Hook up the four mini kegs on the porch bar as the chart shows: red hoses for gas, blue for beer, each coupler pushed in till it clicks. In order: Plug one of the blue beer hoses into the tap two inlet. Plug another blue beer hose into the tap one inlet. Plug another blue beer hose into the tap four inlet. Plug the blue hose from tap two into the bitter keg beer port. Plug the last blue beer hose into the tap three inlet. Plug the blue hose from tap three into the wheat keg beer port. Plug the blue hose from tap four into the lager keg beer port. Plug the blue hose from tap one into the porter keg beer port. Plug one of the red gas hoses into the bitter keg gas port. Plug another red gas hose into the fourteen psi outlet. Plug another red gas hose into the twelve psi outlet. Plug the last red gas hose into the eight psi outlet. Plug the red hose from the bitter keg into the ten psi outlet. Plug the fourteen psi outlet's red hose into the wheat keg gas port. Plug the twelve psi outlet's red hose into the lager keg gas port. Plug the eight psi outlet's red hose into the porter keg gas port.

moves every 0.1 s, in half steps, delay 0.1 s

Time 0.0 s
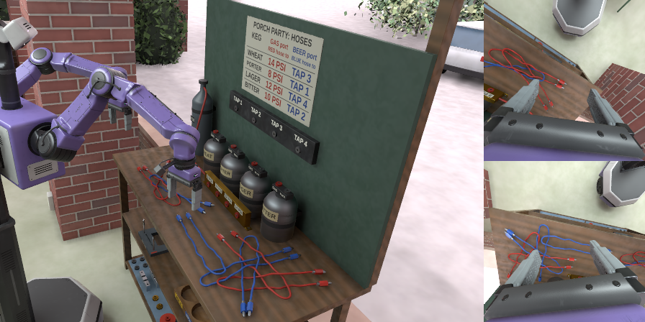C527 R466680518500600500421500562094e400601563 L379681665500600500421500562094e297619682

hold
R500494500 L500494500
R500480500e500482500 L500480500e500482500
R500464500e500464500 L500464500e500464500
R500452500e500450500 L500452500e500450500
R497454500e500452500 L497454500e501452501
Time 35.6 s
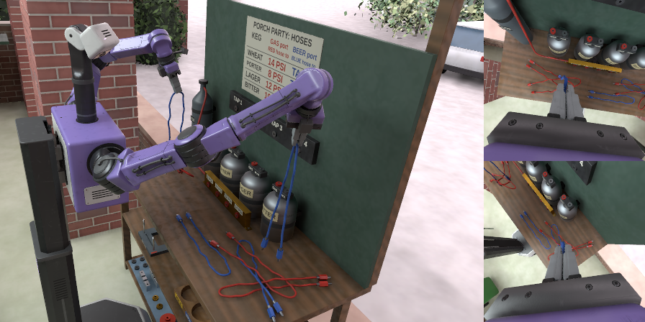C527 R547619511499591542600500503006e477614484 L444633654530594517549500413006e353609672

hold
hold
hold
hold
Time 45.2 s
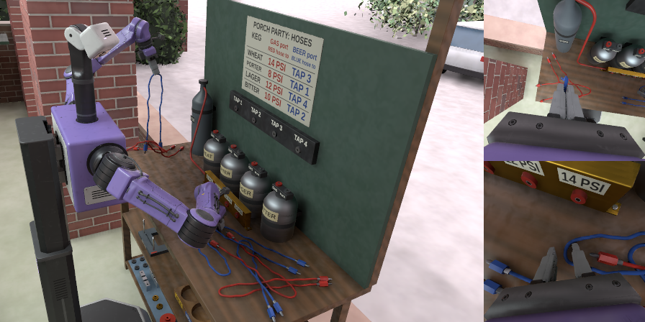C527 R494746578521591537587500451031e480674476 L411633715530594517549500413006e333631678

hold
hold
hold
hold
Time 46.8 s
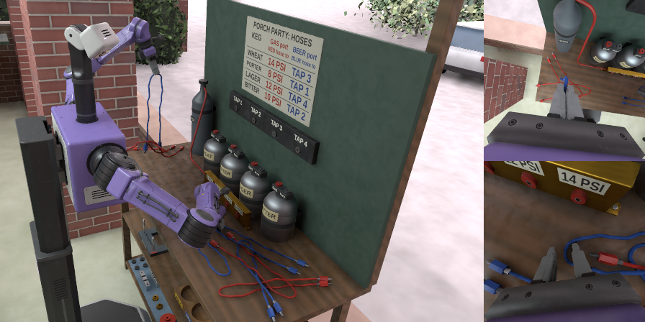C527 R494746578521591537587500451031e480674476 L411633715530594517549500413006e333631678

hold
hold
hold
hold
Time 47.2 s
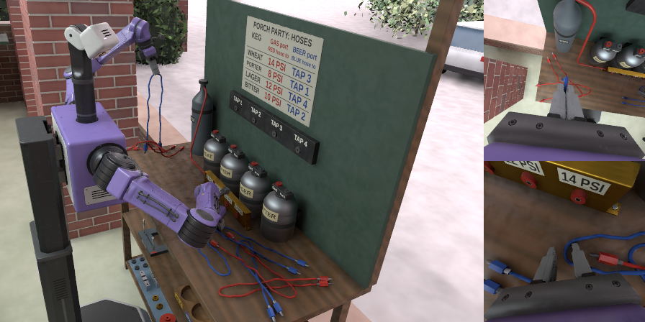C527 R494746578521591537587500451031e480674476 L411633715530594517549500413006e333631678

hold
hold
hold
hold
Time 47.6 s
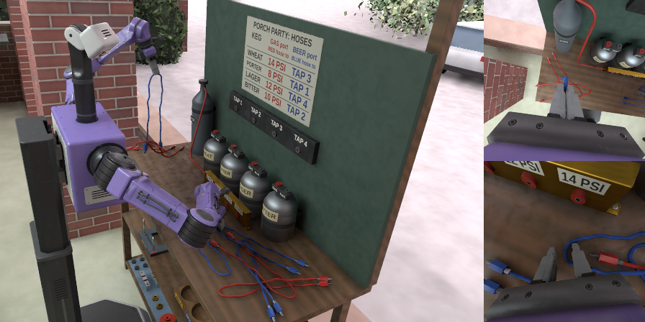C527 R494746578521591537587500451031e480674476 L411633715530594517549500413006e333631678

hold
hold
hold
hold
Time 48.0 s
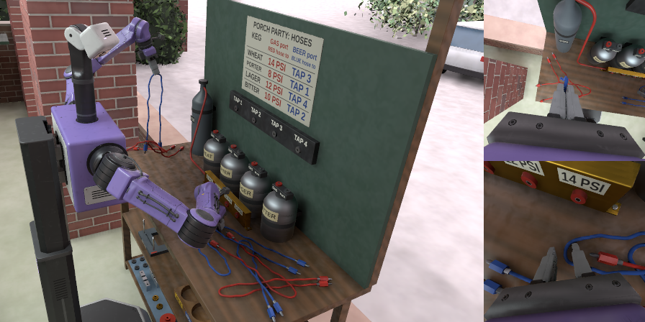C527 R494746578521591537587500451031e480674476 L411633715530594517549500413006e333631678

hold
hold
hold
hold
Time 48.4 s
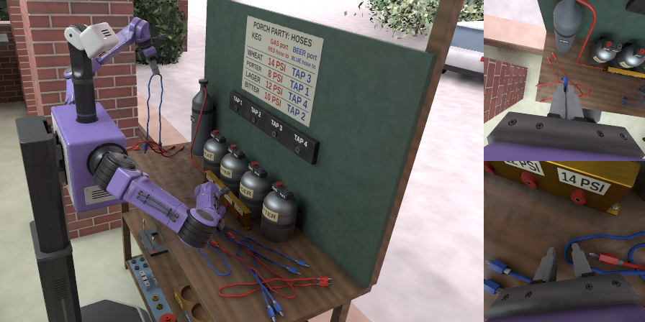C527 R494746578521591537587500451031e480674476 L411633715530594517549500413006e333631678

R509468492500510497500 L527496476
R522438483503522495500 L551494452
R547420466505540490500 L573492432
R568422447506556486500 L581490422e540472502
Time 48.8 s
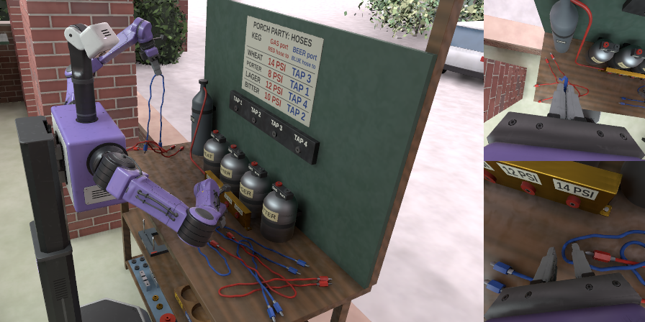C527 R496741576525590536584499445031e480672475 L415632712530594517549500413006e334630678

R586436434507568483500 L583490418
R596450425505574482500 L584492420
R604464418505578482500e490490477 L581494420
R605476414504578480500 L581496420
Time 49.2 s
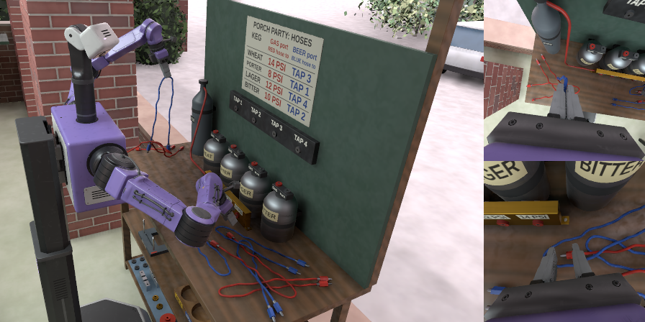C527 R507731568541587529564496423031e479668470 L426631701529594517549501413006e340625678

R607488407502580482500 L577500415
R609496406502578482500 L576506414
R609502403502578482500 L572512412
R609508400502578482500 L567518410
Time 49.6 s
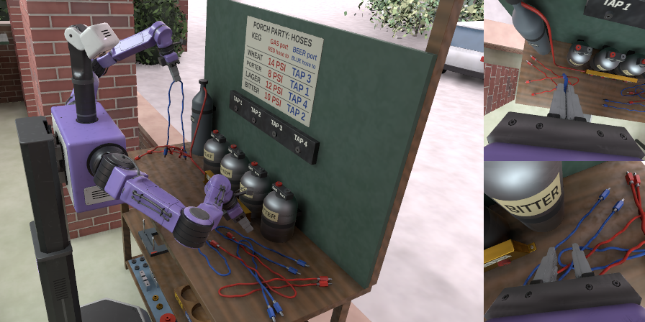C527 R525728553558581507521493403031e478667468 L440631687529594517549501413006e349620677

R608508398502576482500e506510516 L563522409
R608506398501576483500e509512522 L563522409
R603504402502574485500 L560526408
R597504405502570485500 L560532411
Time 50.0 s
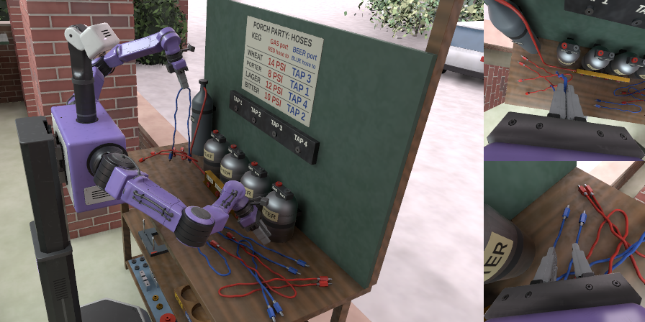C527 R542729537563576483480495402031e479667470 L450635673530594517549501413006e357617676

R584514417502562485500 L556546415
R569522430502552487500 L551560419
R544522456502534490500 L545574425
R523516474500520494500 L541586429
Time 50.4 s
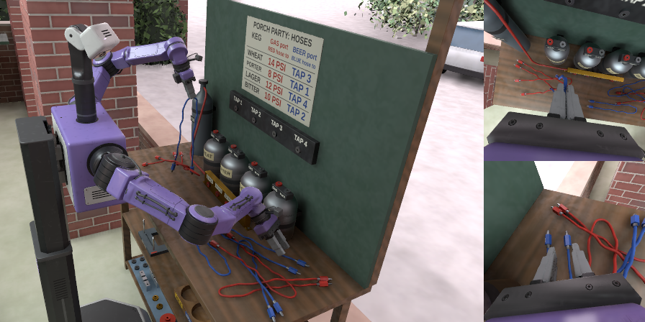C527 R555732525560572464449499414031e481669474 L459642660530594517549501413006e365615675

L538594431
L535598431e551532503
L534602432
L534604432
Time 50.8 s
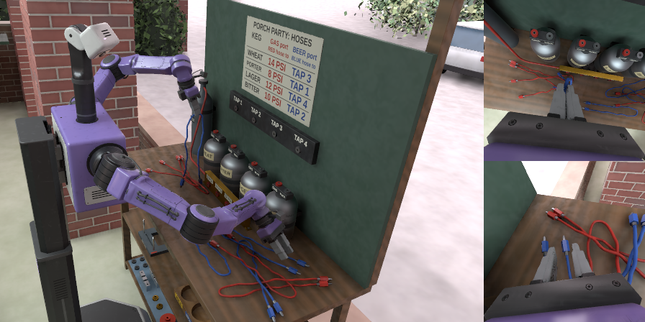C527 R557733523559570460444500417031e482670476 L465656649530594517549501413006e373618675

L533604435
L530606438
L528606438
L526608439
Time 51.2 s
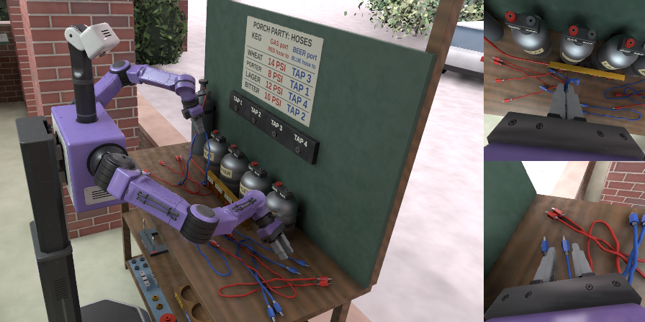C527 R557733523559570460444500417031e482670477 L470673639529594517550500413006e382624674

L525608440
L525610440
L525608440
L525608440
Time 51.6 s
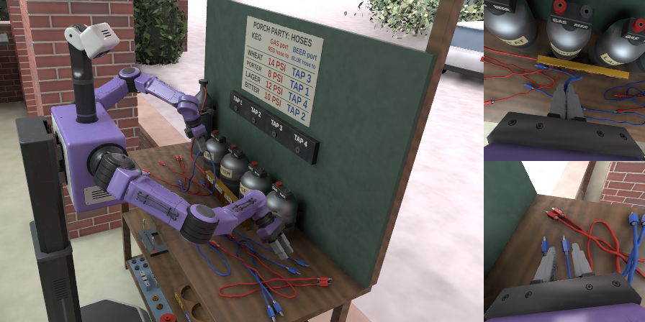C527 R557733523559570460444500417031e482670477 L475690630530594517549500413006e391629672

L525608440
L523604445
L517578458
hold
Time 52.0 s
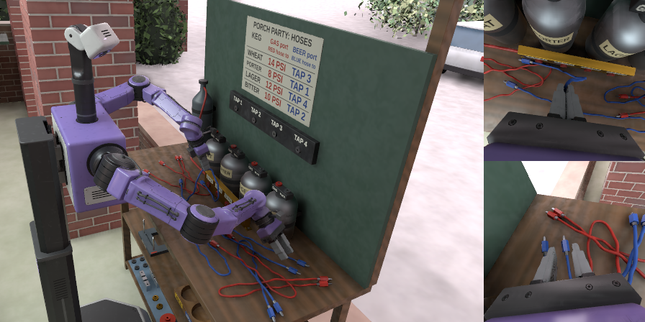C527 R557733523559570460444500417031e482670477 L478706621529594517549500413006e401637668

hold
hold
hold
hold
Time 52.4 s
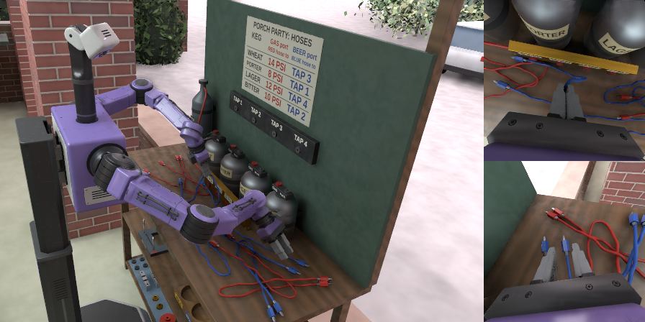C527 R557733523559570460444500417031e482670477 L479710619530594517549500413006e404639666

hold
hold
L500500503
hold
hold
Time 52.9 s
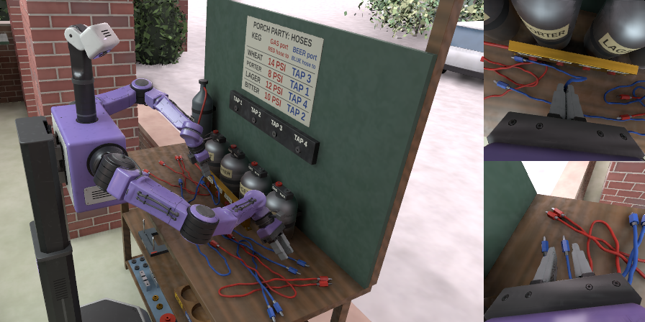C527 R557733523559570460444500417031e482670477 L479710619530594517549500413006e404639666

R519516488 L496464496
R534534478500498500500 L493426490
R540548472 L488394484
R532550476 L487382482
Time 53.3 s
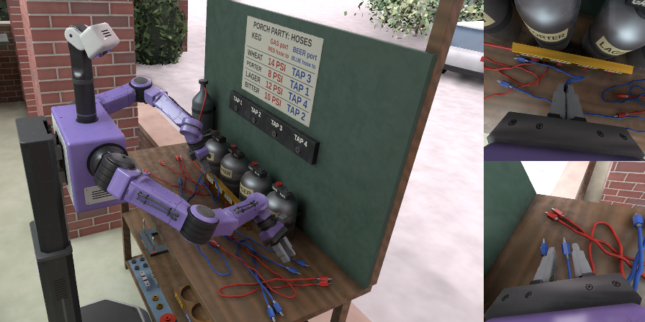C527 R560736521559570460445500417031e482671477 L479704618530594517549500413006e403637666

R521550484 L487382482
R509544492 L487382485
R503532497 L489388491e485450492
L489394497e483456493
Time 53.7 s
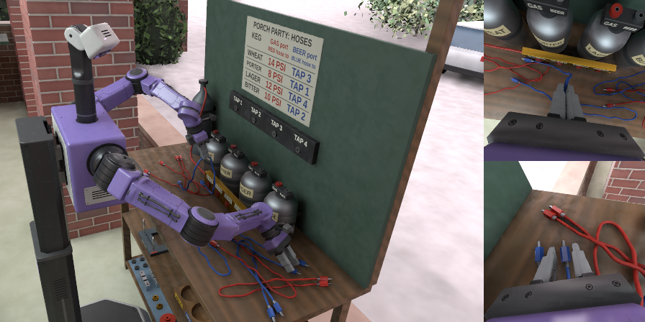C527 R564743518559570461445500417031e481674479 L477686616530594517549500413006e401628665

R500508500 L490400501
R500502500500500500469 L488408505
L490412509
L491416511
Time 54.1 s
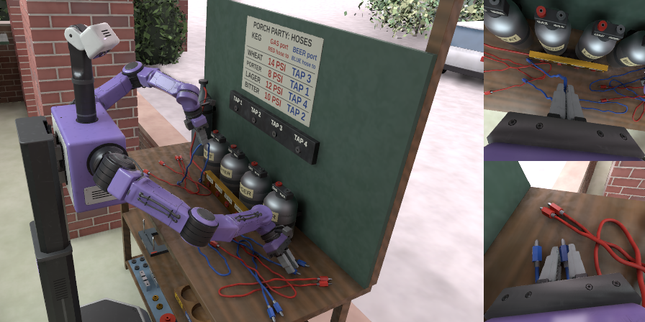C527 R564745518559570461445500416018e481675480 L475670616530594517549500413006e398621664

L491426516
L487440522
L483460529
L477482537
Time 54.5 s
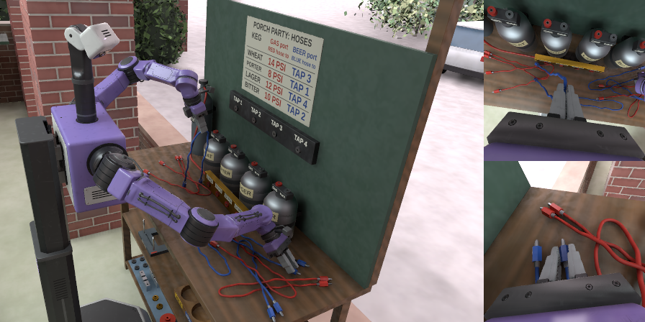C527 R564745518559571461445500416018e481675480 L474659618530594517549500413006e394616664

L472504547
L466522555
L459540566
L451556574
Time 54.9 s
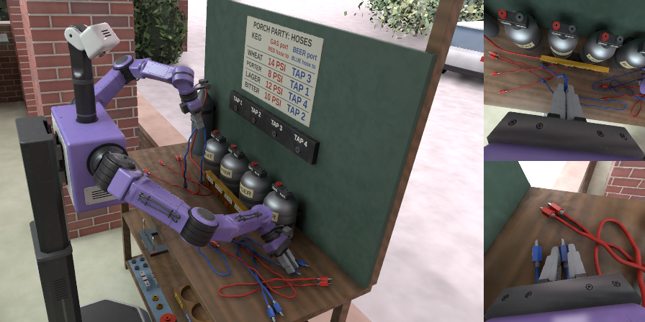C527 R564745518559571461445500416018e481675480 L469659625530594517549500413006e389617668

L444568582
L440576586
L437580589
L436584587
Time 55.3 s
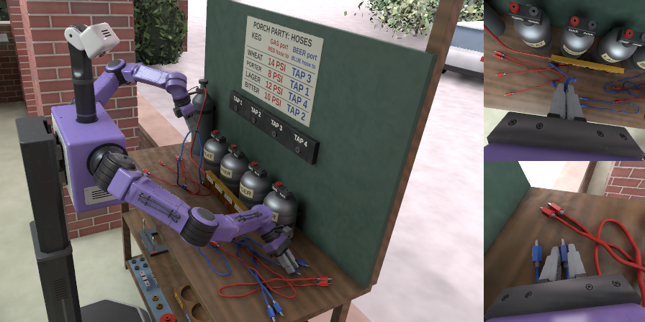C527 R564745518559571461445500416018e481675480 L461670638530594517549500413006e377623676

L436588584
L436590581
L438594577
L439598573
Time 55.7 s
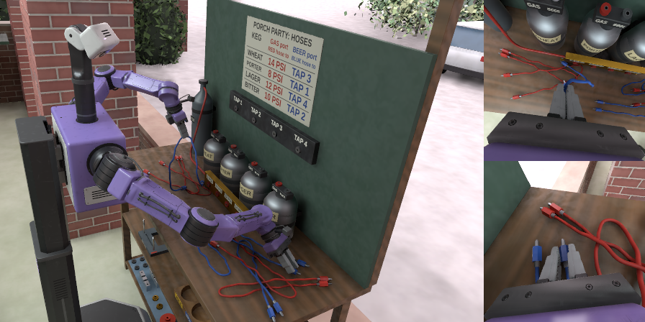C527 R564745518559570461445500416018e481675480 L451683651530594517549500413006e363632682

L438602569
L438604566
L438606566
L440606565
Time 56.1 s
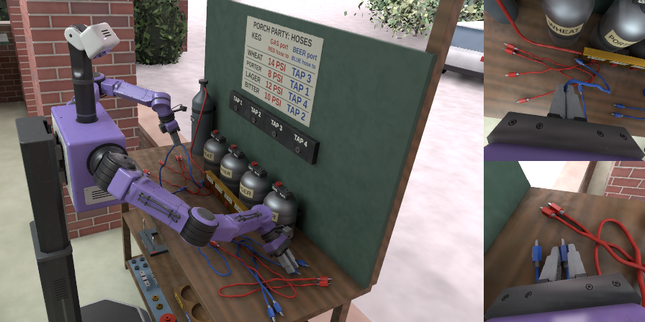C527 R564745518559571461445500416018e481675480 L442699662530594517549500413006e349641683

L440606565
L441604563
L444602561
L449598557
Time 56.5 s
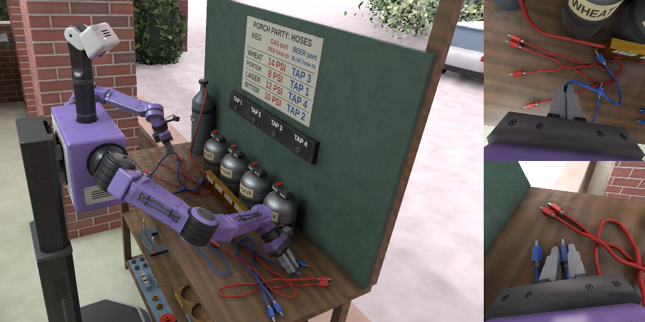C527 R564745518559570461445500416018e481675480 L433716672530594517549500413006e337648681

L452592551
L456588544500500500500
L461584540
L464582538
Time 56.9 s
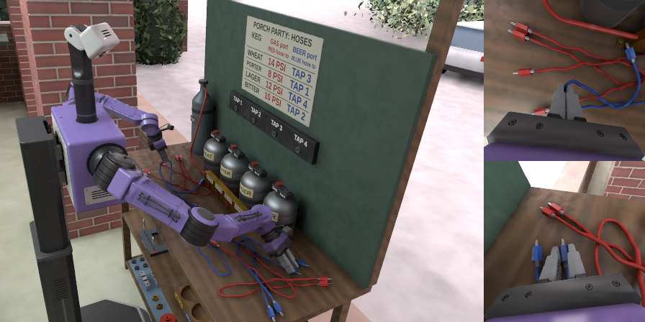C527 R564745518559570461445500416018e481675480 L425730680530594517549500413006e330652679

L465580536
L466576533500500500525
L474556525
hold
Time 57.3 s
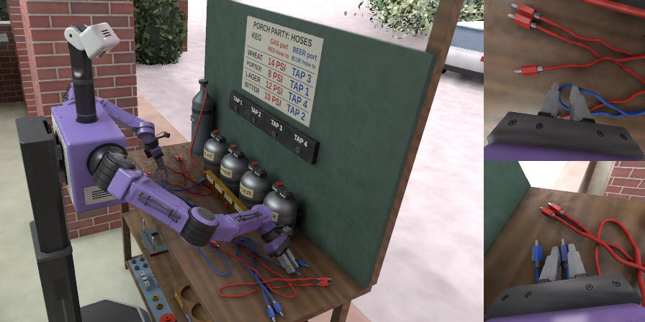C527 R564745518559570461445500416018e481675480 L421741685530594517549500413024e329653679

hold
hold
hold
hold
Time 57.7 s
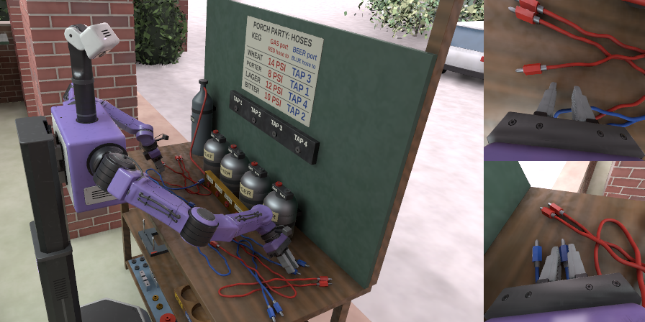C527 R564745518559570461445500416018e481675480 L419745687530594517549500413031e329653679

R486466505504496499500 L510470491501496499500
R470430511508492500500e489472451 L524438479504492496500
R449396533515486502500 L551418455508486491500
R433384557521482503500 L573416432511480488500
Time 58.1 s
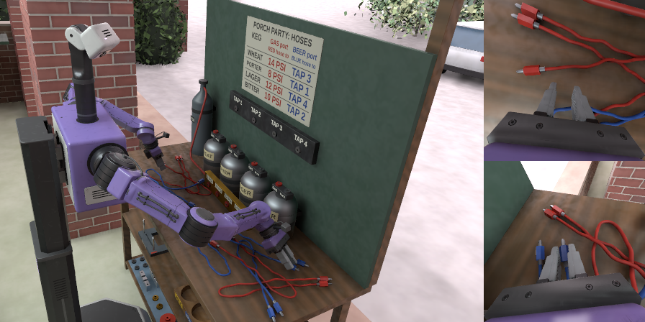C527 R561739520560571464447502415018e481673477 L421740685530593518551500414031e328653678

R423384585528476504500e489468461 L597430416511476485500e595486531
R419392607531474505500e489466464 L609448406511474485500e630486534
R418402621534470505500e495474480 L619474399509474486500e661490527
R416408631535468506500e502478493 L622492394508474488500
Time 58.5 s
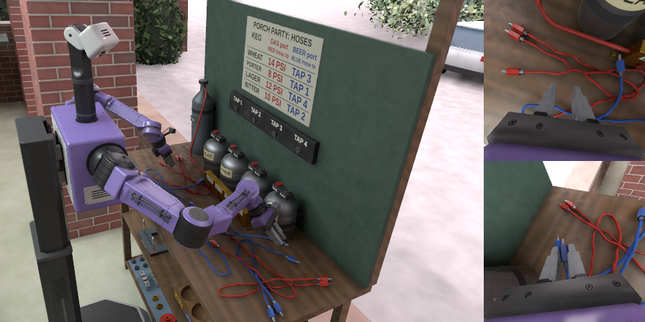C527 R550722532562576482458514410018e478667469 L435730673534590528562501421031e339651682

R414414638538468506500e505488503 L621502395506474489500
R415418645538466506500e510498518 L615504397506474489500
R418420648538468506500 L603510411508478491500
R422420650539468505500 L583520428506480492500
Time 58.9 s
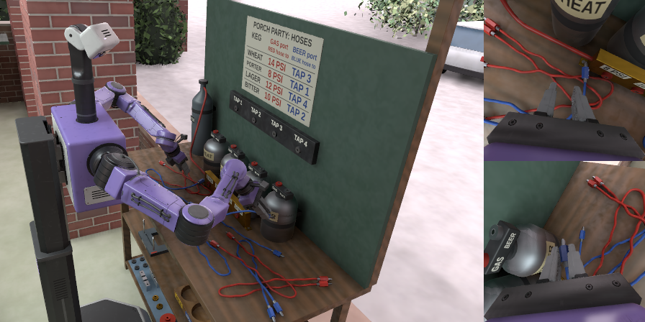C527 R539710551561579504471528409018e479665468 L452730659534587535571501429031e368650683

R428418653538468504500 L555518454
R434418658540468502500 L528512475
R450418663538470498500
R461420666539472495500e525524585
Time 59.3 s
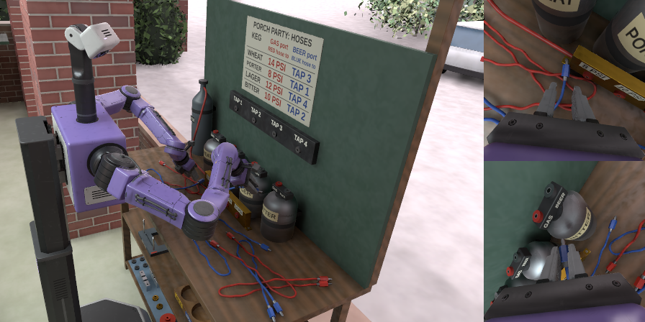C527 R527698574557577530485546412018e482665475 L462732650534585541577500436031e385652678

R467420667540472494500e520530592
R462420665541470495500
R454418662544468498500 L501500499
R447416660546468497500
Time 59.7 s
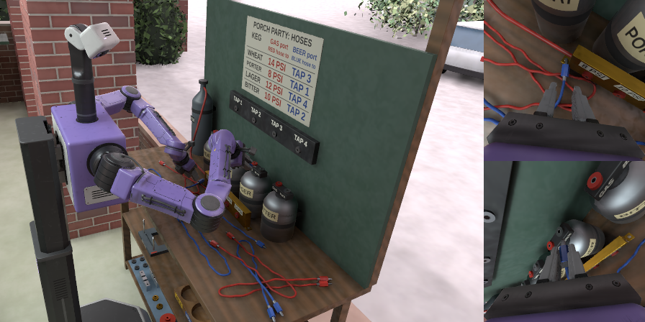C527 R521686599552567553499562422018e486669489 L463732650534585541577500436031e386652678

R444414660547468498500
R446414661547466498500
R454418659545466500500
R469422654543468500500
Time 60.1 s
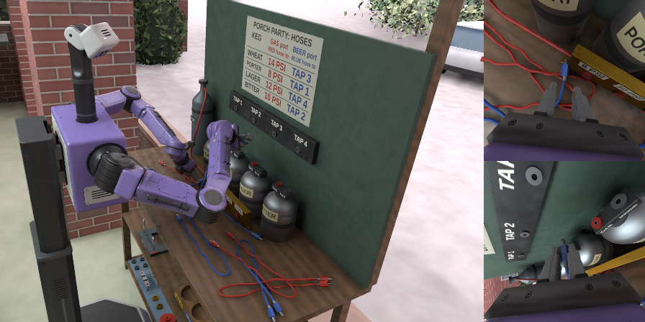C527 R513673624542552575511579439018e487672504 L463732650534585541577500436031e386652678

R494438637537474499500
R516452614528480499500
R521472575520488498500
hold
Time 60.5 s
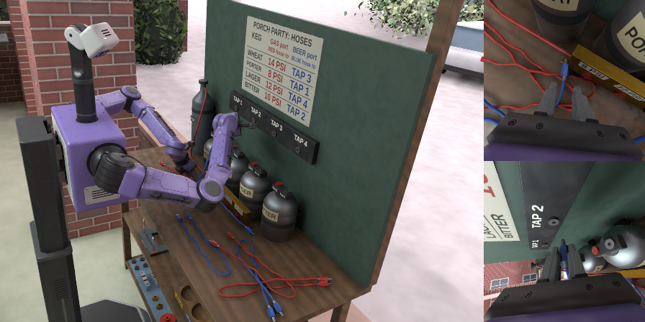C527 R511662648528534590520589460018e484674520 L463732650534585541577500436031e386652678

R508494515
hold
hold
hold
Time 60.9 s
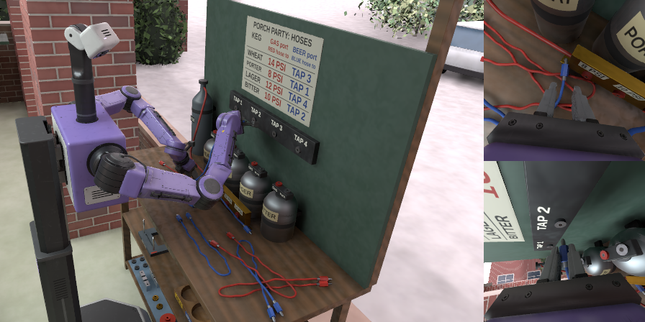C527 R513661651527531591521591463018e483674524 L463732650534585541577500436031e386652678

hold
hold
hold
hold
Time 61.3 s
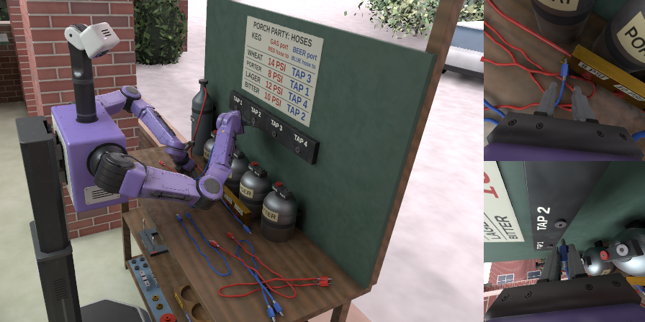C527 R513661652527531591521591463018e483674524 L463732650534585541577500436031e386652678

hold
hold
R500500500
hold
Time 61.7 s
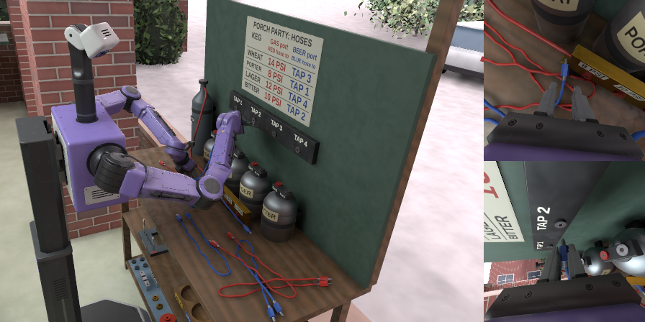C527 R513661652527531591521591463018e483674524 L463732650534585541577500436031e386652678

hold
hold
hold
hold
